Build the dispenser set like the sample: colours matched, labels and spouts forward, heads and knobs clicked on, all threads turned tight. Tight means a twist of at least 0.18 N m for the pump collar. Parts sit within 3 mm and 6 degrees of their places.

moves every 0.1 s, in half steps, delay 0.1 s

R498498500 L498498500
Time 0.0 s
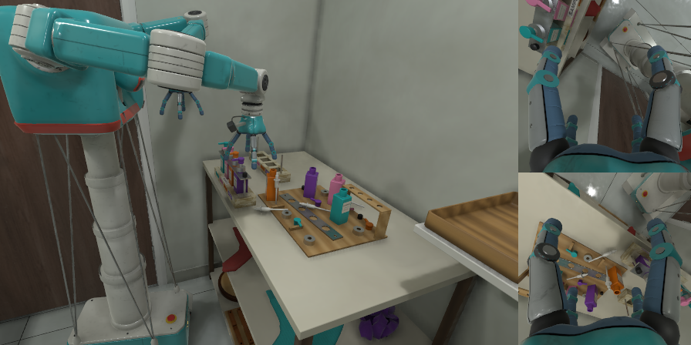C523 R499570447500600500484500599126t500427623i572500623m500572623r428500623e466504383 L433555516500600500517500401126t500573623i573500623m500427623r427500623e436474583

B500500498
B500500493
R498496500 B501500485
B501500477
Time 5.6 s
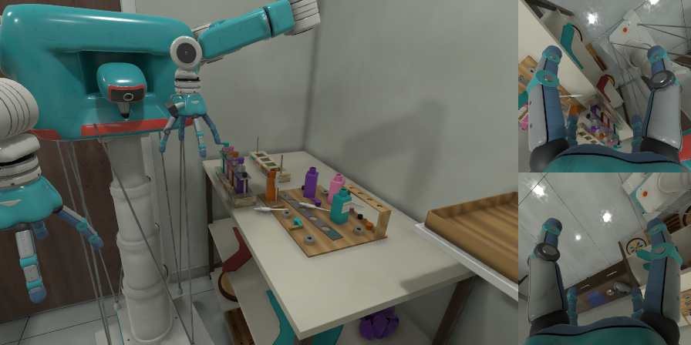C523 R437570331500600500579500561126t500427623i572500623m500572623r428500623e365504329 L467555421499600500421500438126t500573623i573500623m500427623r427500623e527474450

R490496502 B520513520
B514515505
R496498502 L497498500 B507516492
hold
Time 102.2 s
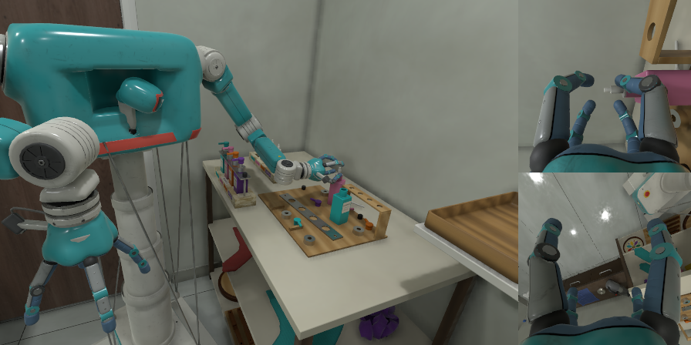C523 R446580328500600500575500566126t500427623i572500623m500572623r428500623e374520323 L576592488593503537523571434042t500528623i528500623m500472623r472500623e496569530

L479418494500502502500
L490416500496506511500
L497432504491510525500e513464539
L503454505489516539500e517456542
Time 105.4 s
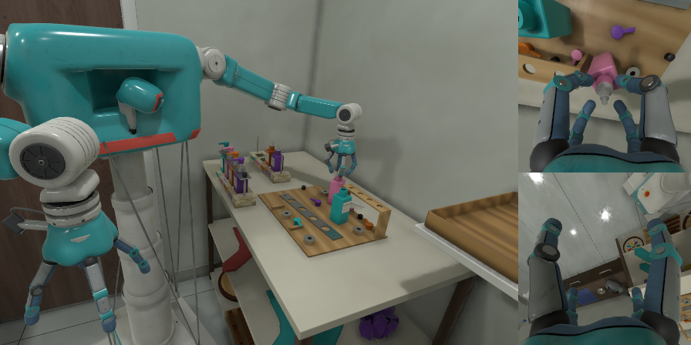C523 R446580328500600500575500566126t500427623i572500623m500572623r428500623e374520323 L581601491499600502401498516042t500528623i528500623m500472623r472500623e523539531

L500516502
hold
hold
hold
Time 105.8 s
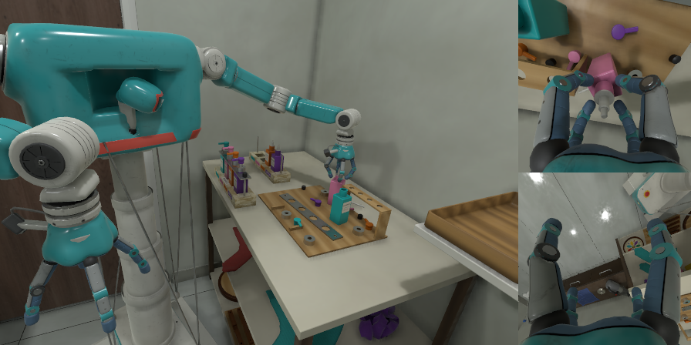C523 R446580328500600500575500566126t500427623i572500623m500572623r428500623e374520323 L582603491499600502401499516042t500528623i528500623m500472623r472500623e523540531

Lt500496500i496500500m500505500r505500500
hold
Lt500496500
Lt500496500i496500500m500505500r505500500
Lt500496500i496500500m500505500r505500500
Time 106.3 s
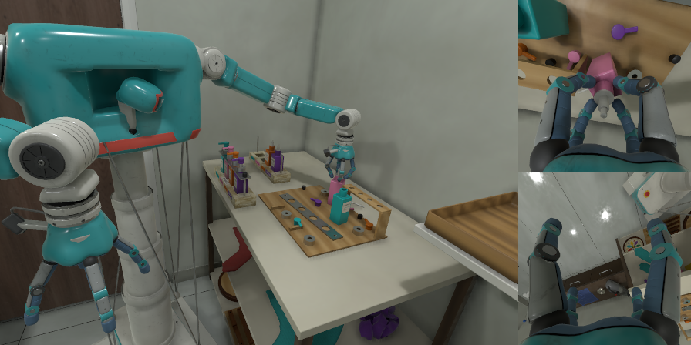C523 R446580328500600500575500566126t500427623i572500623m500572623r428500623e374520323 L582603491499600502401499516033t500523623i524500623m500477623r477500623e523540531

Lt500496500
Lt500496500i496500500m500505500r505500500
Lt500496500i496500500m500505500r505500500
L498498500t500496500i496500500m500505500r505500500
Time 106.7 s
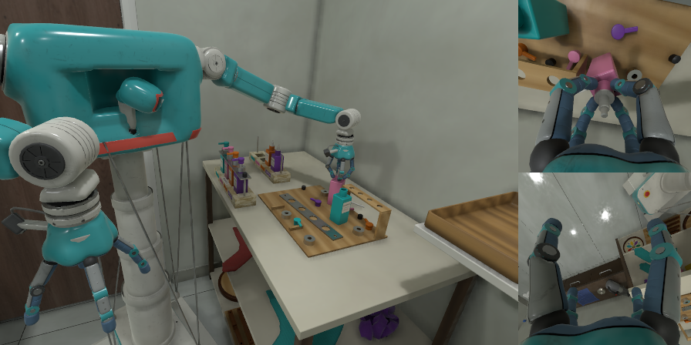C523 R446580328500600500575500566126t500427623i572500623m500572623r428500623e374520323 L582603491499600502401499516024t500519623i520500623m500482623r482500623e523540531

Lt500501500i496500500m500500499r505500500
Lt500496498i495500498m500507497r506500497
Lt500489494i485500492m500517491r516500491
Lt500482490i477500486m500525485r524500484
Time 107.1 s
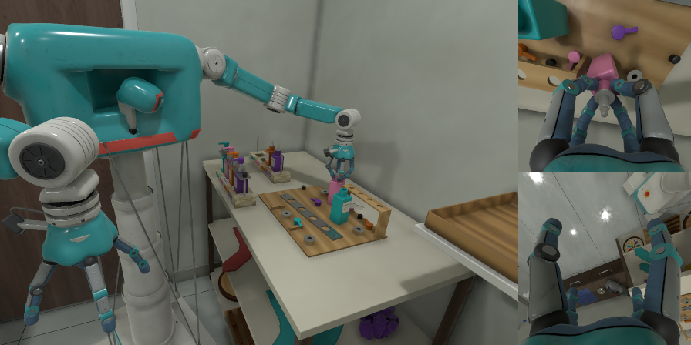C523 R446580328500600500575500566126t500427623i572500623m500572623r428500623e374520323 L581603491499600502401499516021t500518623i518500623m500483623r484500623e523540531

Li476500485m500525484r524500484
L500488502i477500486m500525485
L500474502
L495452505500494500500m500524486r523500486
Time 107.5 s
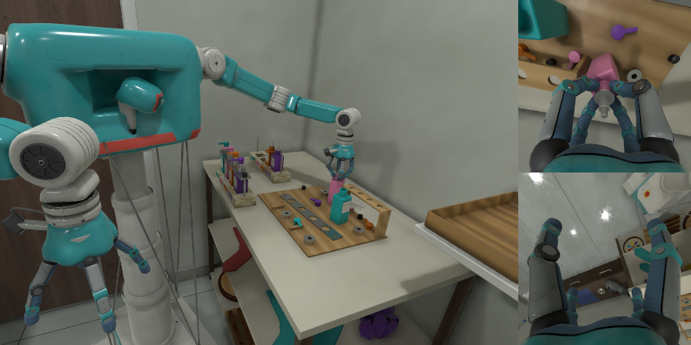C523 R446580328500600500575500566126t500427623i572500623m500572623r428500623e374520323 L582601491499600503401498516019t500517622i518500622m500484622r485500622e523539531

L489424514500486500500
L481404527500472500500
L470400541498456502500
L464400550498446502500
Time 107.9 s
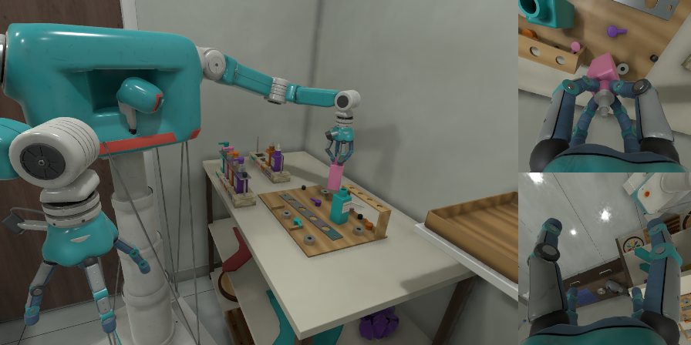C523 R446580328500600500575500566126t500427623i572500623m500572623r428500623e374520323 L578583496499600502400499495019t500517622i518500622m500484622r485500622e521530540

L462400554500442502500
L461400556500440502500e468446551
L461402556500440500500e464430552
L457410557500440500500e458436549
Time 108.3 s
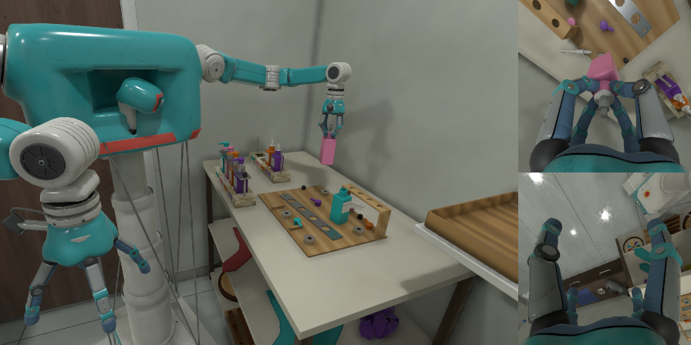C523 R446580328500600500575500566126t500427623i572500623m500572623r428500623e374520323 L570561508499600501413500451019t500517622i518500622m500484622r485500622e513518552

L452426562500438502500e448452550
L448448574500438502500e440478548
L441472587502440500500e428514548
L436488594502440500500e421534545
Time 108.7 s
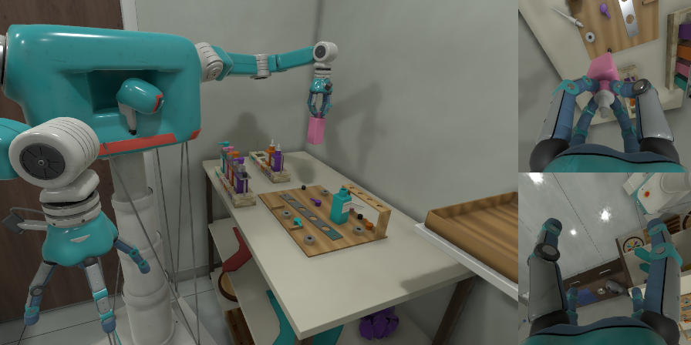C523 R446580328500600500575500566126t500427623i572500623m500572623r428500623e374520323 L558549524499600501444500417019t500517622i518500622m500484622r485500622e500514562

L433496598500438502500e413536541
L433498598500438502500e410528536
L434500596502440500500
L434500594502440500500
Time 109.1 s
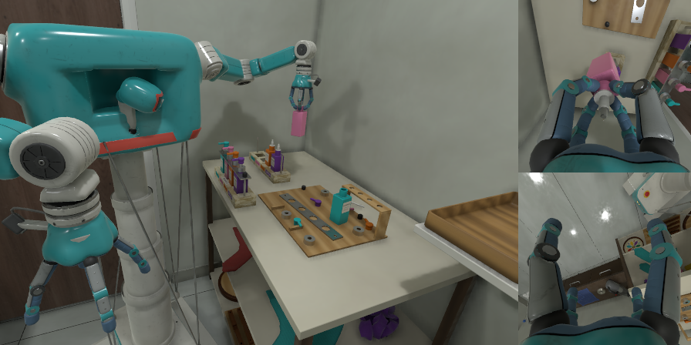C523 R446580328500600500575500566126t500427623i572500623m500572623r428500623e374520323 L543549545499600500487500401019t500517622i518500622m500484622r485500622e481520570

L434502594500440500500
L436512592500442500500
L439524590502442502500
L439534587502442502500
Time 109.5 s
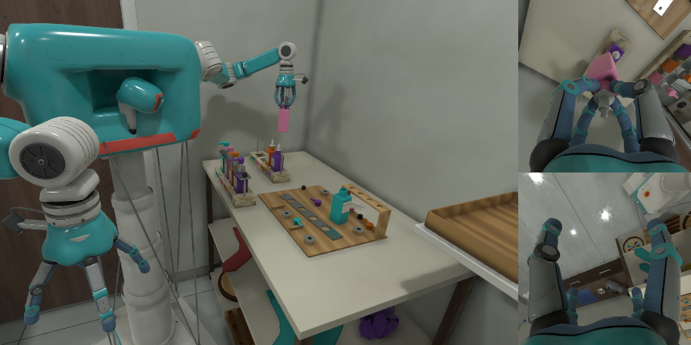C523 R446580328500600500575500566126t500427623i572500623m500572623r428500623e374520323 L529552565498600500532501405019t500517622i518500622m500484622r485500622e463525573

L441542587500442500500
L448548576500448500500
L459550560500460500500
L475544536500474500500
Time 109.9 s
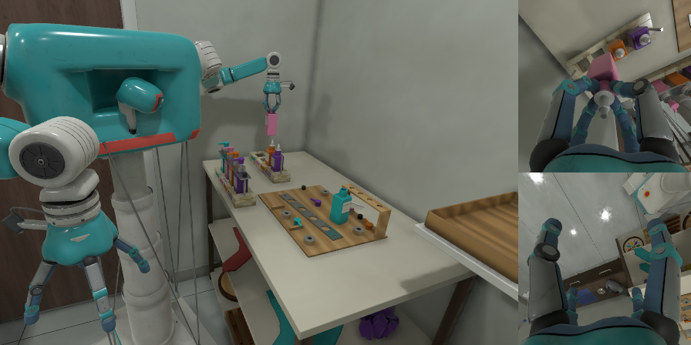C523 R446580328500600500575500566126t500427623i572500623m500572623r428500623e374520323 L517563581498600500566501425019t500517622i518500622m500484622r485500622e450531571

L489532516502488500500
L497518504
L500506500
hold
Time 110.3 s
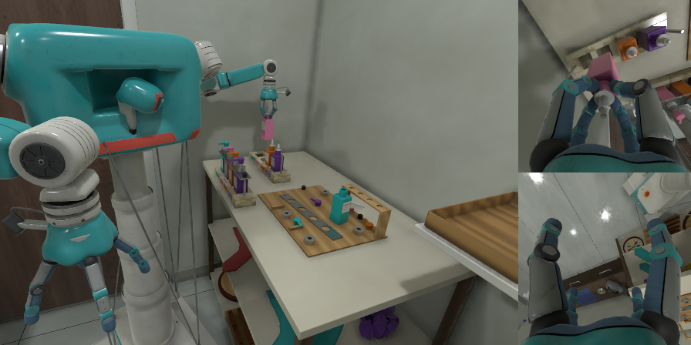C523 R446580328500600500575500566126t500427623i572500623m500572623r428500623e374520323 L516568583498600500570502428019t500517622i518500622m500484622r485500622e448533570

L500498500
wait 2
L498510500500502500500
L498528500500506500500
L498552500500508500500
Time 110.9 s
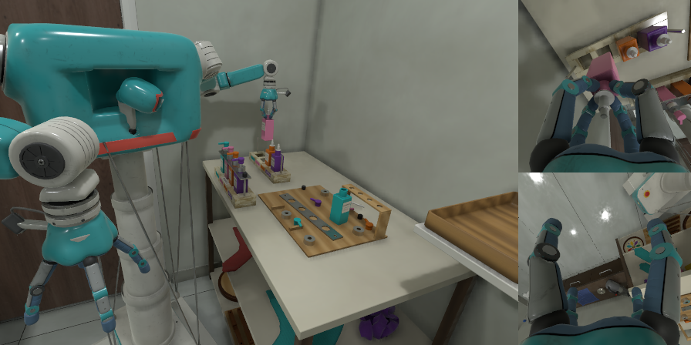C523 R446580328500600500575500566126t500427623i572500623m500572623r428500623e373520323 L515570583498600501569502427019t500517622i518500622m500484622r485500622e448534569

L496574499498510500500
L496582501
L496578501
L498558500
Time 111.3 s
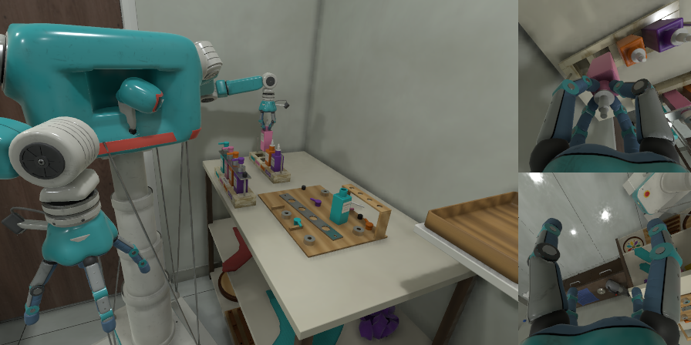C523 R446580328500600500575500566126t500427623i572500623m500572623r428500623e373520323 L515587583498600500565501424019t500517622i518500622m500484622r485500622e446542566

L500536500
L500516500
hold
Li477501486m501524486r523501486
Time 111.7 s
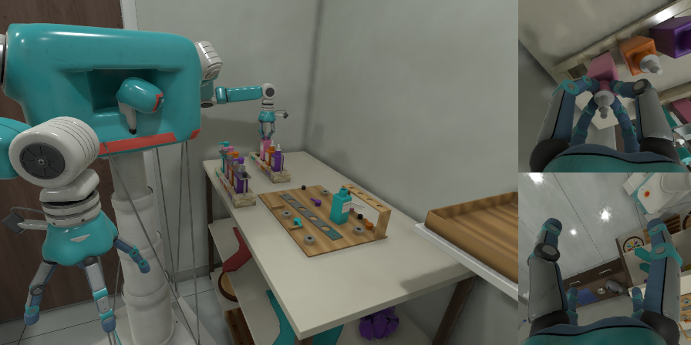C523 R446580328500600500575500566126t500427623i572500623m500572623r428500623e373520323 L515594583498600500565501424019t500517622i518500622m500484622r485500622e446544564

hold
hold
L500500502500498500500
L499502504500496500500
L500504502
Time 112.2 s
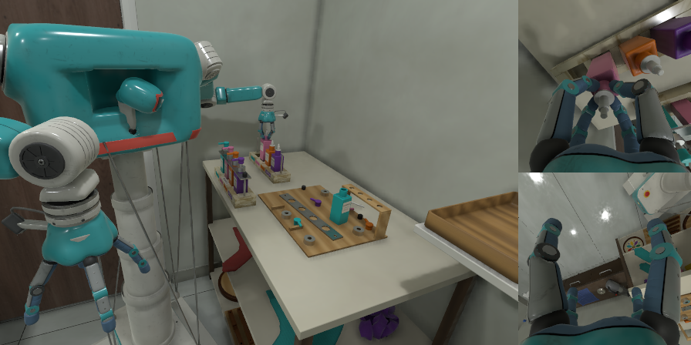C523 R446580328500600500575500566126t500427623i572500623m500572623r428500623e373520323 L515595583498600500566501425019t500517622i518500622m500484622r485500622e446544564

L500504502
L500506500
L500508500i476501486m501523486r523501486
L498510500
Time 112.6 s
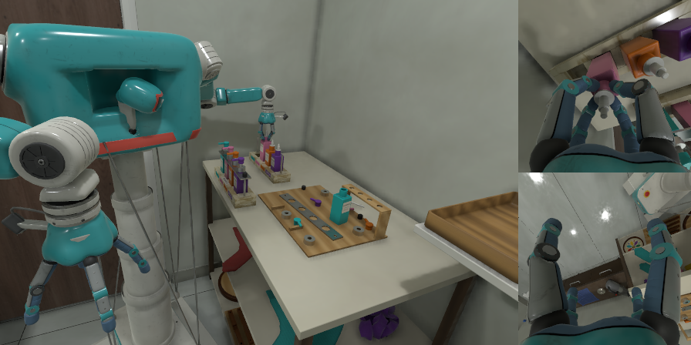C523 R446580328500600500575500566126t500427623i572500623m500572623r428500623e374520323 L515597583498600500566501425019t500517622i518500622m500484622r485500622e446545564

L498508500i476501486m501523486r523501486
L500508502i476501486m501523486r523501486
L500508502i476501486m501523486r523501486
L500510500i476501486m501523487r523501486
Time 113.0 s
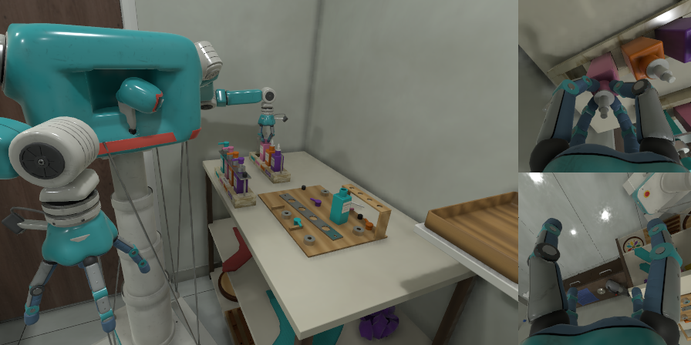C523 R446580328500600500575500566126t500427623i572500623m500572623r428500623e374520323 L514599584498600500566501425019t500517622i518500622m500484622r485500622e446546563

L500510500i476501486m501523487r523501486
L500508500i476501486m501523487r523501486
L500508500i476501486m501524486r523501486e500498502
L500508500i476501486m501524486r523501486
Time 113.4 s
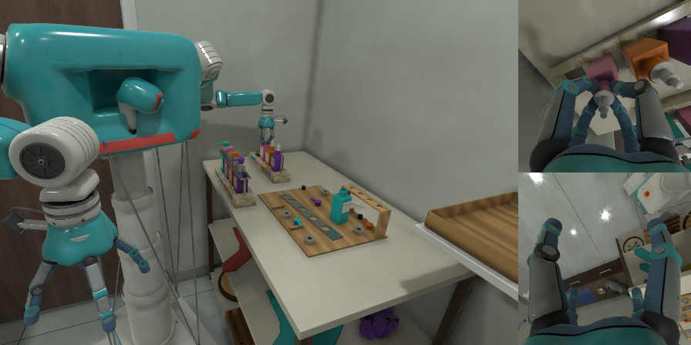C523 R446580328500600500575500566126t500427623i572500623m500572623r428500623e374520323 L514602584498600500566501425019t500517622i518500622m500484622r485500622e446547563

L498508502i476501485m501524486r523501485
Li476501486m501523487r523501486
L500498500i476501486m501523487r523501486
Li476501486m501523486r523501486
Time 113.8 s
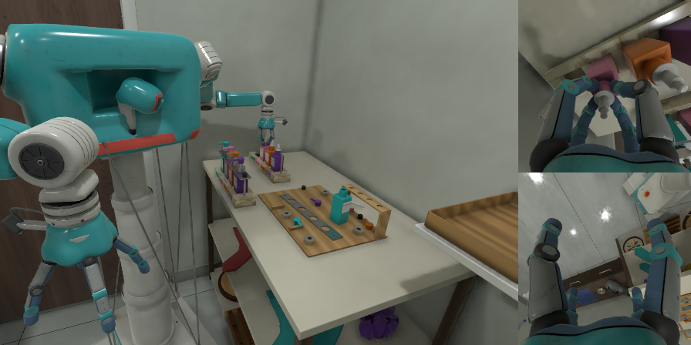C523 R446580328500600500575500566126t500427623i572500623m500572623r428500623e374520323 L514602583498600500566501425019t500517622i518500622m500484622r485500622e446547563

Li476501486m501523486r523501486
Li476501486m501523486r523501486
Li476501486m501523487r523501486
Li476501486m501523487r523502486
Lt500487493i480501489m501519489r519501489
Lt500495498i492501497m500508497r508501497
Lt500501500i501500500m500499500r499500500
Lt500502500i502500500m500498500r498500500
Lt500503500i503500500m500497500r497500500
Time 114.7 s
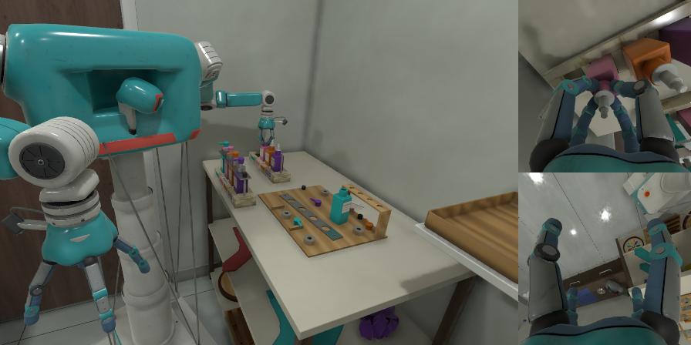C523 R446580328500600500575500566126t500427623i572500623m500572623r428500623e374520323 L514602583498600500566501425022t500518623i519500623m500483623r483500623e446547563

Lt500504500i504500500m500496500r496500500
Lt500507500i507500500m500492500r491500500
Li505500500
L498496500
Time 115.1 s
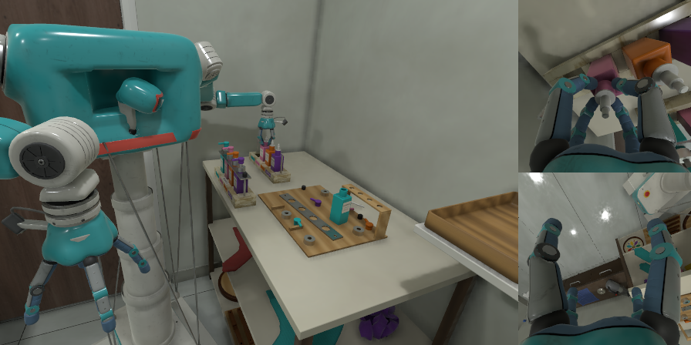C523 R446580328500600500575500566126t500427623i572500623m500572623r428500623e374520323 L514602584498600500566501425033t500524623i524500622m500478623r478500623e446547563

L498482500
L500466500
L503440496500502500500i501500500
L508422489500506500500
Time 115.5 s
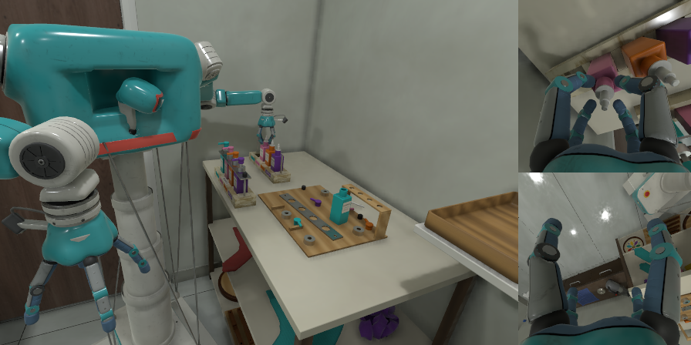C523 R446580328500600500575500566126t500427623i572500623m500572623r428500623e374520323 L514597583498600500566501425039t500526622i526500623m500474623r473500623e446544564

L528428467500520500500
L549446442498532498500
L565466424498542498500
L572480416498548498500
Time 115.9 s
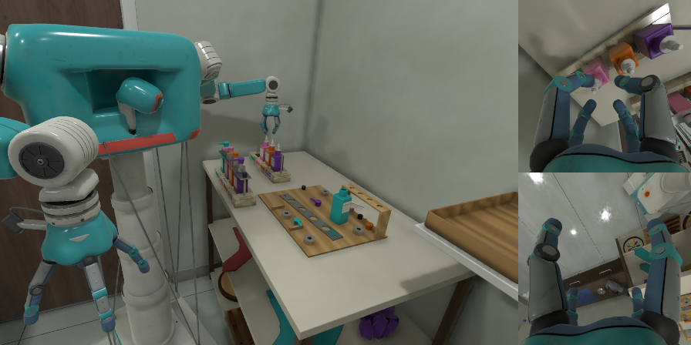C523 R446580328500600500575500566126t500427623i572500623m500572623r428500623e374520323 L523584574499600500551500414039t500526622i527500623m500474623r473500623e454540567

L575486410496550497500
L578490408496550497500
L580496407496552497500
L580498407496552497500
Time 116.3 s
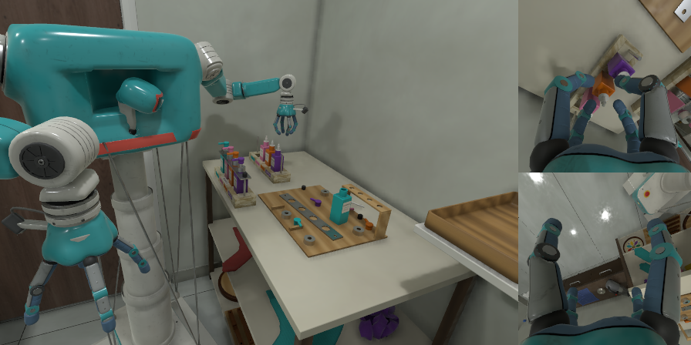C523 R446580328500600500575500566126t500427623i572500623m500572623r428500623e373520323 L540581554500600498515498401039t500526622i527500623m500474623r473500623e472540566

L577498410496550499500
L577496410496550499500
L577498410496550497500
L577502410496552497500
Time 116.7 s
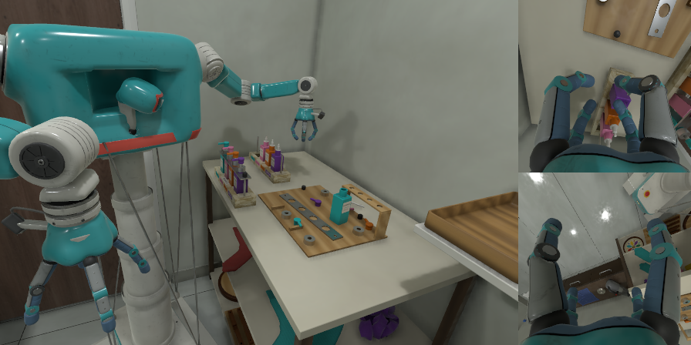C523 R446580328500600500575500566126t500427623i572500623m500572623r428500623e373520323 L557581534499600495476495403039t500526622i527500623m500474623r473500623e493539559

L572520416496552499500
L567540423496550499500
L559560433496550499500
L554576441496550499500
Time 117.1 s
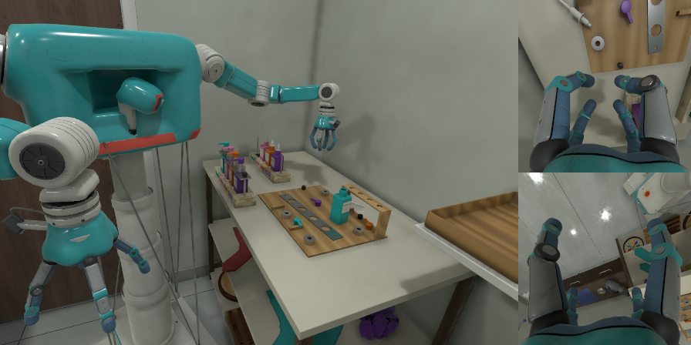C523 R446580328500600500575500566126t500427623i572500623m500572623r428500623e373520323 L573588516496600493441492420039t500526622i527500623m500474623r473500623e510540547

L551588442496550501500
L549592442498550502500
L544586447498544500500
L534578459498536498500
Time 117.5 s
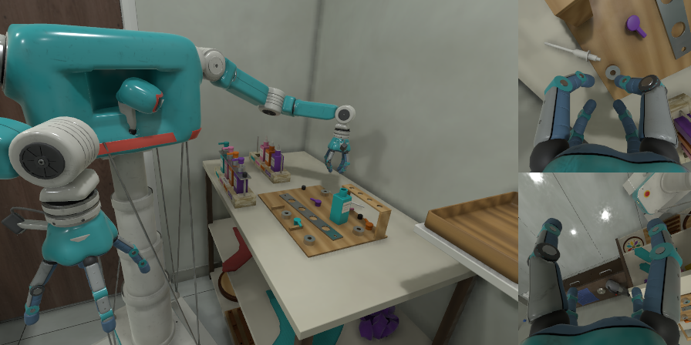C523 R446580328500600500575500566126t500427623i572500623m500572623r428500623e373520323 L584608504491599493416489447039t500526622i527500623m500474623r473500623e522546528

L520558477498522498500
L508536491
L500516498500502500500
hold
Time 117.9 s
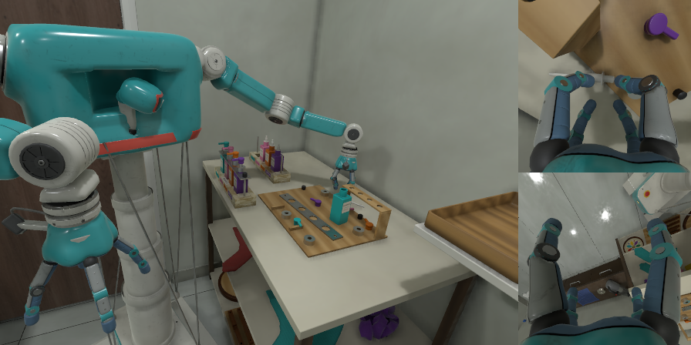C523 R446580328500600500575500566126t500427623i572500623m500572623r428500623e373520323 L588619499490599493409488460039t500526622i527500623m500474623r473500623e525548518

hold
L498506500
L498516500
L496528497498498498500
